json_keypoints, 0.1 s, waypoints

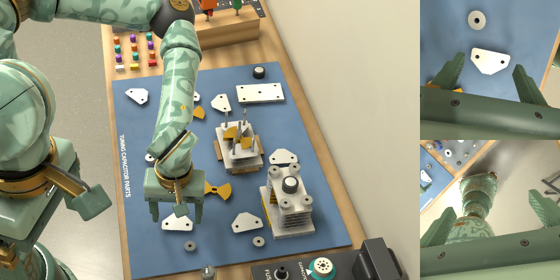R 385 -221 1308, 0 0 -100, 0 -100 0, 110. L 395 121 908, 0 0 -100, -97 -25 0, 73. Base. Camera 663 -512 1864, -20 65 -73, 95 30 0
{"right": {"points": [385.5, -220.8, 1427.9, 384.9, -155.8, 1307.9, 385.0, -285.8, 1307.8]}, "left": {"points": [395.3, 121.9, 1028.4, 349.6, 109.7, 908.6, 440.1, 133.1, 908.2]}, "base": [0.0, 0.0, 0.000]}

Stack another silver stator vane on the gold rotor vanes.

{"right": {"points": [385.7, -221.0, 1428.4, 385.6, -156.0, 1308.4, 385.6, -286.0, 1308.4]}, "left": {"points": [395.2, 121.8, 1006.4, 349.9, 108.9, 886.6, 439.9, 134.0, 886.3]}, "base": [-0.1, -0.1, -0.001]}
